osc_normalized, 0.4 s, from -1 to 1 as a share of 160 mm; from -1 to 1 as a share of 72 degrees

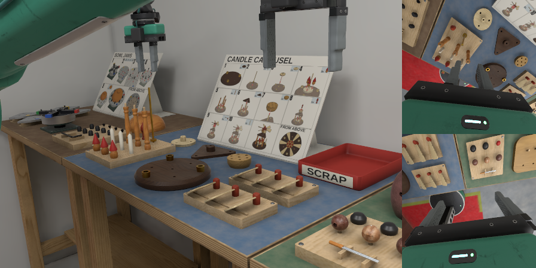R 499 -455 304, 0 0 -100, 0 -100 0, 110. L 642 213 255, 0 -1 -100, 41 -91 1, 35. Base. Camera -12 -865 362, 59 77 -24, 78 -62 -6

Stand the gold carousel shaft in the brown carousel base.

[0.001, 0.000, 0.000, 0.000, 0.000, 0.000, -1.00, 0.101, 0.176, -0.207, -0.001, 0.002, 0.073, 0.52, 0.000, 0.000, 0.000]
